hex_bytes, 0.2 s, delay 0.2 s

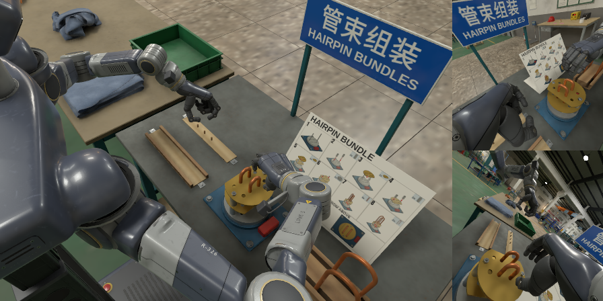R 103 699 515, -16 90 41, -40 -43 81, 44, tips 15 12 124, 21 72 126, 4 71 125, -12 70 121, -28 74 110. L -64 659 691, 13 90 -40, -95 0 -32, 11, tips 18 -29 106, 18 -65 108, 6 -43 74, -10 -40 66, -22 -39 60. Base. Camera 942, 0 76 66, 100 -1 0

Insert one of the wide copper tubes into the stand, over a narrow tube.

7696767167F87479AC9E88008008008008008008008008008008008008008008008037FD802800800800E39800800800800800800800800800800800800800800800800800800
